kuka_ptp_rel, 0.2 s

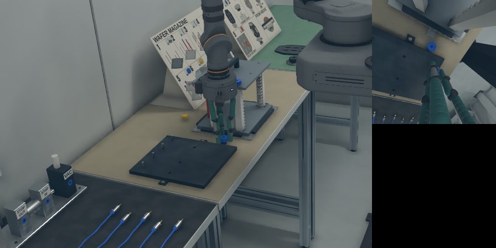R joints 36 -79 57 124 -4 -2 69, 403 101 47, 0 1 -100, -38 -93 -1, 25. Torso joints 935. Base. Camera -257 1421 841, 46 -77 -45, -88 -46 -10

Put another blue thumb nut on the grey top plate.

PTP_REL {A1 -0.86, A2 1.92, A3 -0.26, A4 1.66, A5 -0.78, A6 -1.87, A7 0.66}
GRIP(0.0)
SET_base({forward 0.0, left 2.4, turn_left 0.04})
